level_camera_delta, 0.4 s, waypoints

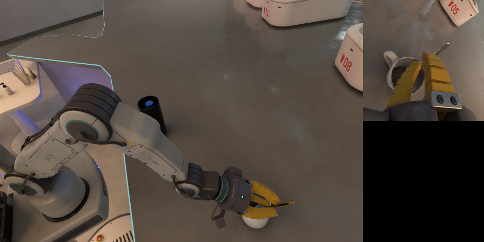R 161 576 241, 86 50 -10, 34 -70 -63, 11. Camera 686, -10 69 72, 99 14 0

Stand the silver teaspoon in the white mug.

R500500500500500500515
